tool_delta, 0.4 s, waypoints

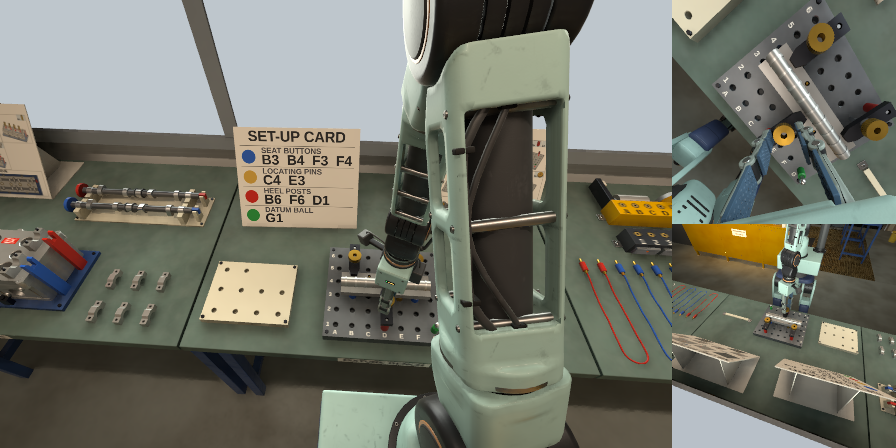R 122 684 335, 0 100 0, 43 0 90, 40. Base. Camera 788, 0 77 63, 100 0 0

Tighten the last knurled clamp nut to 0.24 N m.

R500500500500500402500
